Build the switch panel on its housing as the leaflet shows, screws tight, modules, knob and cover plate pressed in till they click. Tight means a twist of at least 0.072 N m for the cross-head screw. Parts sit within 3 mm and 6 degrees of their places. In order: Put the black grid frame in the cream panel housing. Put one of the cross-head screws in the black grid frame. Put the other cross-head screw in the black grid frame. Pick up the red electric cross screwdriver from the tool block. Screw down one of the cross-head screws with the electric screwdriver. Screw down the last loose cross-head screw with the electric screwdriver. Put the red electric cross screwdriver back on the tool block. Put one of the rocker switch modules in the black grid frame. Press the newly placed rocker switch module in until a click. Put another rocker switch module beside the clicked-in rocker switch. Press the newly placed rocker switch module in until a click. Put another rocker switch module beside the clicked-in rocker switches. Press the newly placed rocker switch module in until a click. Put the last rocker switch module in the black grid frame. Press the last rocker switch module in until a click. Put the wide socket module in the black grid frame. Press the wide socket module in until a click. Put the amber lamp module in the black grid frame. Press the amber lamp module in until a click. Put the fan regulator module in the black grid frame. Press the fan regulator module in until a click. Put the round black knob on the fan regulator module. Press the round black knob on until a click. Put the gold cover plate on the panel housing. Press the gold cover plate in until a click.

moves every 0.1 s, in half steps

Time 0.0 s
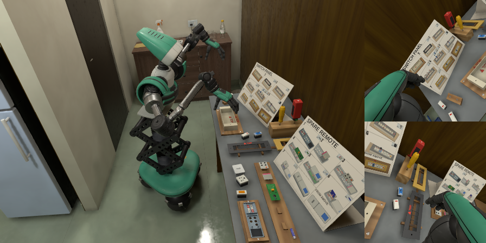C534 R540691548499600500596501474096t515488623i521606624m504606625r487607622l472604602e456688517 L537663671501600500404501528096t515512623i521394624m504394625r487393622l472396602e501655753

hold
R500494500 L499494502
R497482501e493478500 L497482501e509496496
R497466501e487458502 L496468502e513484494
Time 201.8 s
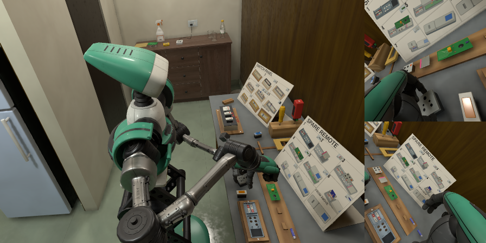C534 R550672400500600500590500543066t516506625i523587626m506587626r490540566l479539560e465635334 L550741466501600501407502464027t515483624i515426626m507457574r490460566l479461559e474708525

Lt502474494i503524493m500500497
Lt503471492i504526492m500500497r500500497l501500497
Lt503470492i504528491m500500497r500500497
Lt502471492m500500497l501499497
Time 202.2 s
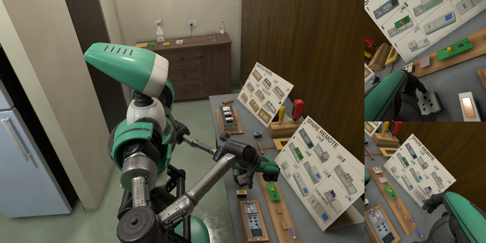C534 R550672400500600500590500543066t516506625i523587626m506587626r490540566l479539560e465635334 L550741466501600501407502464024t515481624i516427625m507457570r490460562l479461556e474708525

Li503529491m500500497r500500497
Lm500500497r500500497l500500498
Lt503471492m500500497l500500498
L500496500m500500497r499499497l500500498
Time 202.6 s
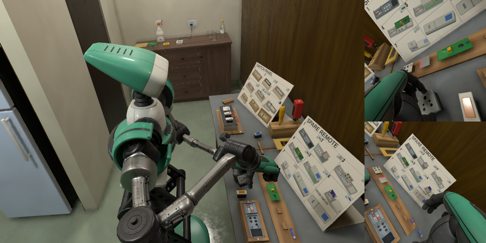C534 R550672400500600500590500543066t516506625i523587626m506587626r490540566l479539560e465635334 L550741466501600501407502464024t515481624i516427625m507457566r491460559l479460553e474708525

L500488500
L500478500m500499498l500499499
L500468500
L501452503r500499499l500499499
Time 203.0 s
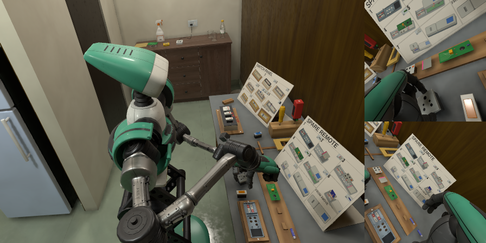C534 R550672400500600500590500543066t516506625i523587626m506587626r490540566l479539560e465635334 L550737466501600501407502464024t515481624i516427625m507456564r490459557l479459552e475707524

L501438510e518494504
L500444545500504500500
L501460585500506500500m500499499r500498499l500499500
L502478614500508500500
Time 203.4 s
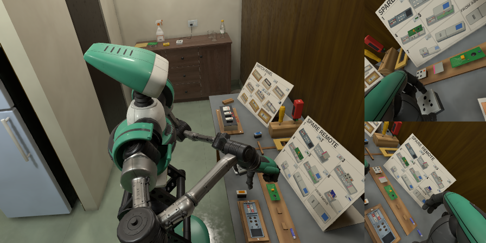C534 R550672399500600500590500543066t516506625i523587626m506587626r490540566l479539560e465635334 L550726475502600501406502466025t515481624i516427625m507455563r490458556l478459551e475706531

L501488623499510502500
L502494626499510502500e457472603
L503494624502510501500e456462602
L503494624502510501500e452456597
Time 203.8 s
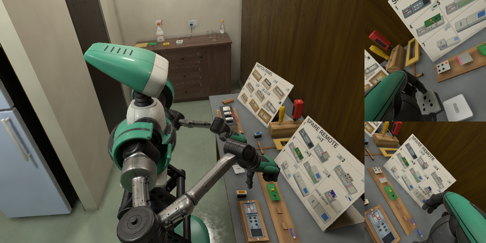C534 R550672400500600500590500543066t516506625i523587626m506587626r490540566l479539560e465635334 L550725501502600500404502472025t515481624i516427625m507455562r490457556l478458551e467701551

L502492626500510500500e448448592
L502494626500510500500
L503492624500510500500
L503494624500508500500
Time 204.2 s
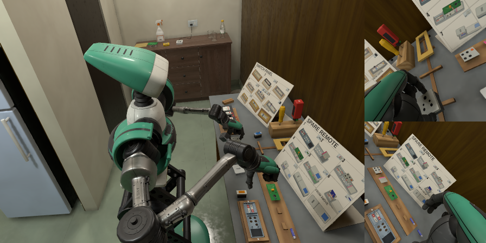C534 R550672400500600500590500543066t516506625i523587626m506587626r490540566l479539560e465635334 L551724526502600500402502480025t515481624i516427625m507455562r490457556l478458551e456689569

L503494624500508500500
L502494626500510500500
L503492624500510500500
L503492624500510500500
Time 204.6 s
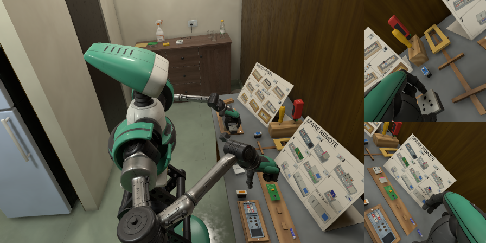C534 R550672400500600500590500543066t516506625i523587626m506587626r490540566l479539560e465635334 L551722552502600500401502486025t515481624i516427625m507455562r490457556l478458551e446675580

L503494624502510501500t504471491i503528491
L502494626502510501500
L503494624500508500500
L503492620500508500500
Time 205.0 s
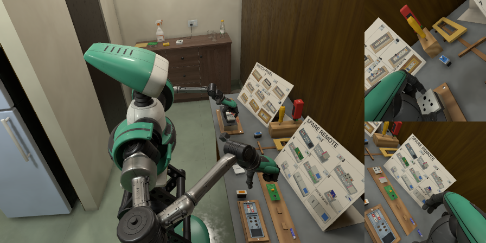C534 R550672400500600500590500543066t516506625i523587626m506587626r490540566l479539560e465635334 L552721578502600500400502493025t517481624i514427625m507455562r490457556l478458551e443668583

L503496610500508500500
L502508584502508501500
L502520553
L500518523t501471492
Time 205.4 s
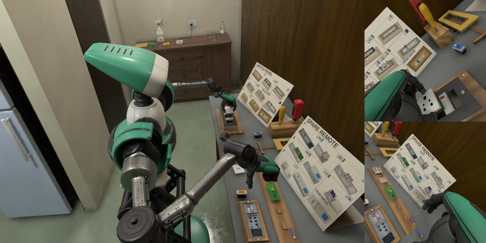C534 R550672400500600500590500543066t516506625i523587626m506587626r490540566l479539560e465635334 L552723596501600500400501498025t517481624i514427625m507455562r490457556l478458551e445666584

hold
hold
hold
L500500500
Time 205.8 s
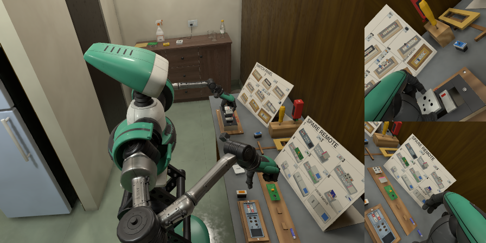C534 R550672400500600500590500543066t516506625i523587626m506587626r490540566l479539560e465635334 L552724597501600500400501498025t517481624i514427625m507455562r490457556l478458551e445666584

hold
L499502502500504500500t500471492
L497504501503508499500
L496510502503508499500
L497516501
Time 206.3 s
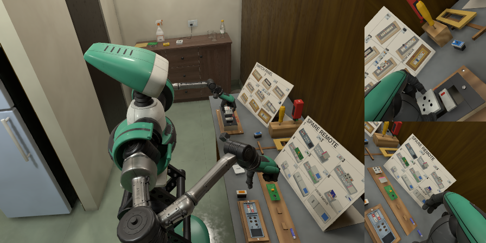C534 R550672400500600500590500543066t516506625i523587626m506587626r490540566l479539560e465635334 L552725597502600502400502502025t515481624i514427625m507455562r490457556l478458551e445667584

L498518499
L500518500
L499520502
L498522503
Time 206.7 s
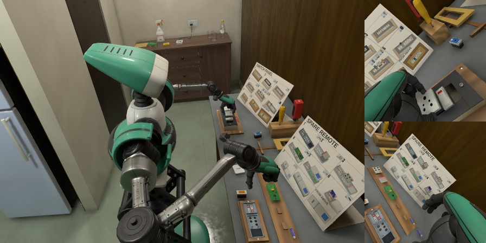C534 R550672399500600500590500543066t516506625i523587626m506587626r490540566l479539560e465635334 L552729597501600502400501502025t515481624i514427625m507455562r490457556l478458551e446668583

L499516502
L500514500
hold
L500504500
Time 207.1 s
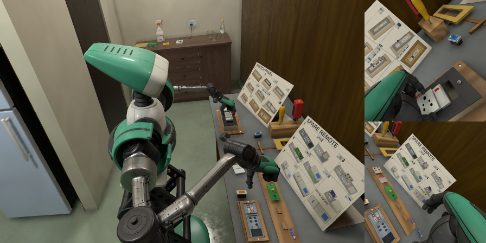C534 R550672400500600500590500543066t516506625i523587626m506587626r490540566l479539560e465635334 L551732597501600502400501502025t515481624i514427625m507455562r490457556l478458551e446669583

Lt500471492i505529491
hold
hold
L500502500
L500504500t499478495i503522495
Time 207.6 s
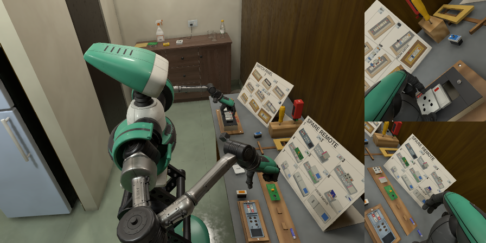C534 R550672400500600500590500543066t516506625i523587626m506587626r490540566l479539560e465635334 L551732597502600502400502502025t515481624i515427625m507455562r490457556l478458551e446669583

L500504500t500492499i501508499
Lt500501500i500499500
Lt500501500
Lt500501500i500498500
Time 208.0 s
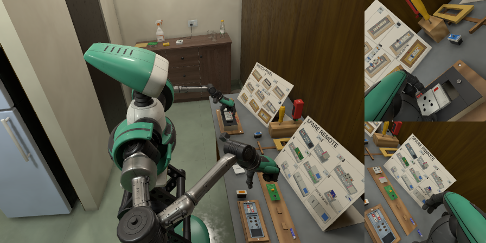C534 R550672400500600500590500543066t516506625i523587626m506587626r490540566l479539560e465635334 L552733597502600502400502502028t516483624i514425625m507455562r490457556l478458551e446669583

Lt500502500i500498500
Lt500505500i500495500m500501502r500501501l500501501
Lt499504500i500495500m500501505r500501502l500500503
Lt500501500i501496500m500500506r500502506l500501504
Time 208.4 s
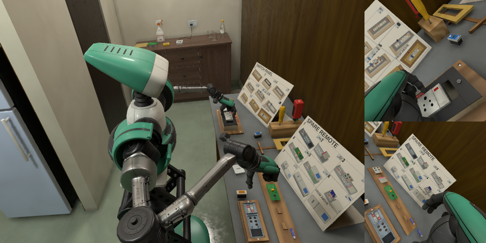C534 R550672400500600500590500543066t516506625i523587626m506587626r490540566l479539560e465635334 L551733597502600502400502502034t515487624i515420625m507456566r490458557l478458553e446669583

Lt500499500i501499500m500500506r500501504l501502506
L500498500m500500506r500501506
L497484501497496501500m500501505r500501505l500500502
L496472502493490500500t500497500i500503500r500501504l501501502
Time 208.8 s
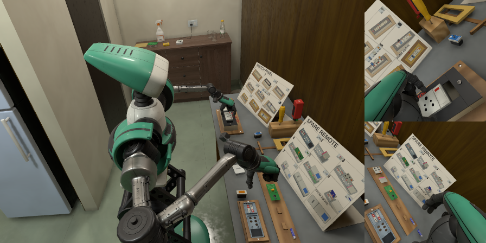C534 R550672400500600500590500543066t516506625i523587626m506587626r490540566l479539560e465635334 L551731597501600500400501500033t515486624i515420625m507456573r490460565l478460558e446669583

L496476502t500492500i500508500
L497490501497496501500t500488500i500512500
Lt500489500i500512500
Lt500499500i500503500
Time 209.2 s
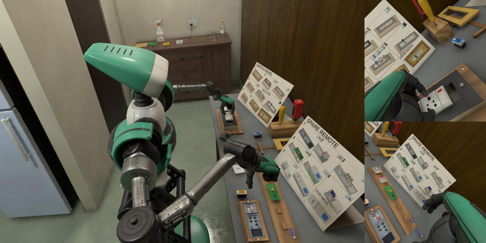C534 R550672400500600500590500543066t516506625i523587626m506587626r490540566l479539560e465635334 L551729597501600498400501497015t516474624i515433626m507456574r490460566l479461559e445668583

Lt500490498i501511497m500500499r500500498l500499499
L500498500t500497500i500503500m500500501r499500500l500499500
Lr500500501
Lt500496499i500504499m499500500r500500501
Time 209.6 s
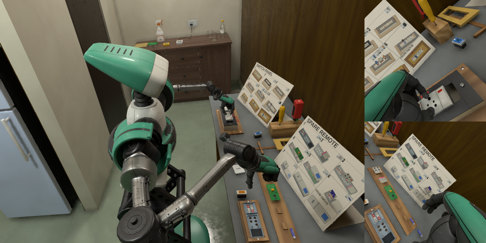C534 R550672400500600500590500543066t516506625i523587626m506587626r490540566l479539560e465635334 L551728597501600498400501497010t515471624i516436625m507457574r490460566l479460559e445668583

Lt501483495i502517494m500500497r500500497l500500498
Lt499501500i499498500m499500500r500499500l500501500
Lm500500501r500500501
L500500500t499509503
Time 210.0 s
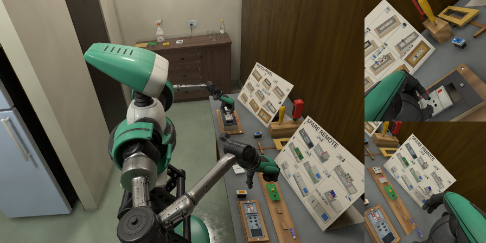C534 R550672400500600500590500543066t516506625i523587626m506587626r490540566l479539560e465635334 L551728597501600498400501498007t515469624i515438625m506456574r490460566l479461559e445668583

hold
L500502500
hold
L500502500
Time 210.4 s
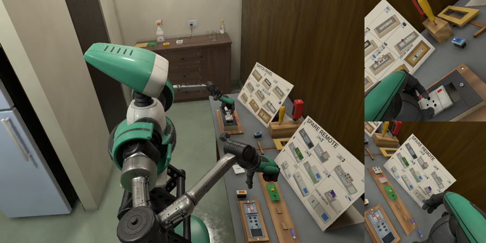C534 R550672400500600500590500543066t516506625i523587626m506587626r490540566l479539560e465635334 L551729597501600498400501498009t515471625i515436625m506456574r490460566l479461559e445668583

L500504500
L500508500
L500512500
L500516500
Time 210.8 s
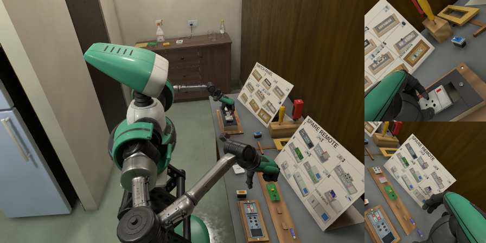C534 R550672400500600500590500543066t516506625i523587626m506587626r490540566l479539560e465635334 L551730597502600498400502497010t515471625i515436625m506456574r490460566l479461559e445669583

L497520501
L496526500i500499501
L497526501
L497526501
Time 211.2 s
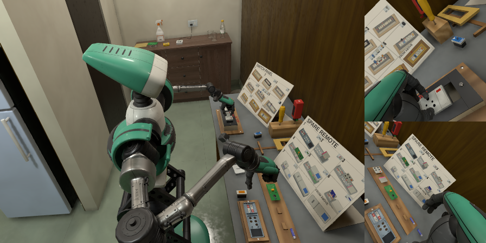C534 R549672399500600500590500543066t516506625i523587626m506587626r490540566l479539560e465635334 L551730597502600499400502497010t514472625i515436625m506456574r490460566l479461559e446669583

hold
Lt501498499
hold
Li499498500e496520491
Lt501497500e497536482
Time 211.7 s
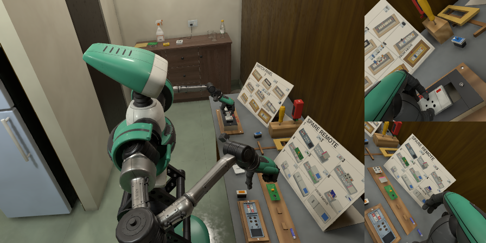C534 R549672399500600500590500543066t516506625i523587626m506587626r490540566l479539560e465635334 L551730597502600499400502497011t514472624i515437625m506456574r490460566l479461559e446670583

Lt501499500i499495500e498544477
L497516501t501506500i499488500
L497504501t502514500i500481500
L499490502t502523501i500474500
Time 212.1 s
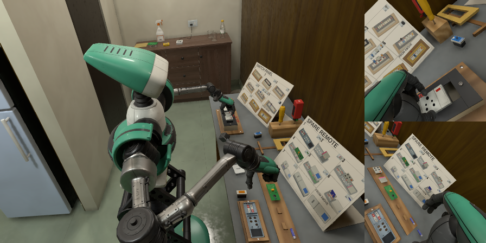C534 R550672400500600500590500543066t516506625i523587626m506587626r490540566l479539560e465635334 L551731597501600498400501498026t516481624i515423625m506456574r490460566l479461559e445674580

L500474500t500516500i500477499
L500458500t499506500i500496500
L499452497t499499500i500505501
L499444497i500507501
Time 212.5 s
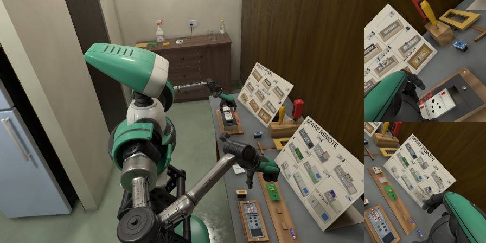C534 R550672400500600500590500543066t516506625i523587626m506587626r490540566l479539560e465635334 L551722597501600498400501497040t515491624i515414625m506456574r490460566l479461559e444672581

L499434494
L499420476
L498412447i500501500
L494430414500502500500
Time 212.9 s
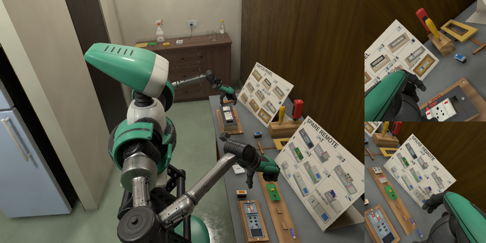C534 R550672400500600500590500543066t516506625i523587626m506587626r490540566l479539560e465635334 L550706590502600499400502498038t515490624i515416625m506456574r490460566l479461559e443670582

L493458390
L493484375
L493494371500502500500
L492498373e511490505
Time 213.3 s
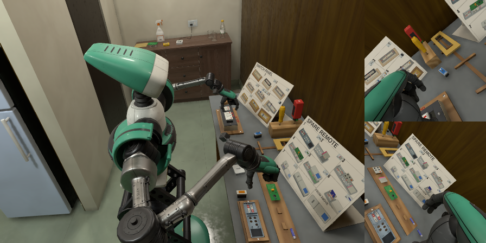C534 R550672400500600500590500543066t516506625i523587626m506587626r490540566l479539560e465635334 L549702565502600499400502499038t515490624i515417625m506456574r490460566l479461559e442671582

L492500373
L492500373500502500500
L492500373
L491500374e565480510
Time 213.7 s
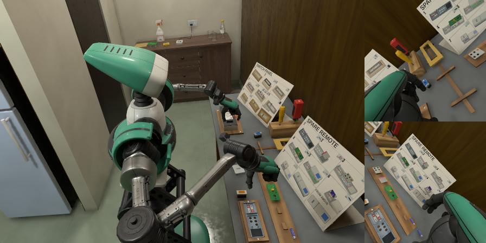C534 R550672400500600500590500543066t516506625i523587626m506587626r490540566l479539560e465635334 L547702538502600500400502500038t515490624i515417625m506456574r490460566l479461559e450666584

L492500377e571526488
L493500375e576572460
L493500371497504501500
L494500369500504500500
